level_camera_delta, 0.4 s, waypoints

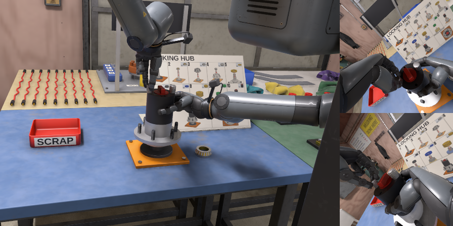R 0 341 932, -95 26 -15, -15 0 99, 77, tips 18 1 124, 28 94 125, 6 95 124, -17 93 121. L -35 270 921, 1 100 1, 24 1 -97, 10, tips 17 -33 123, 25 -60 124, 6 -60 124, -14 -43 56. Base. Camera 505, 3 36 93, 100 -8 0

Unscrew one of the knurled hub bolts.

R500500499500500500485t503543495i498475499m500486499r500493500 L498500500498402501490t504474490i499512496m500513494r500500500 B500500500
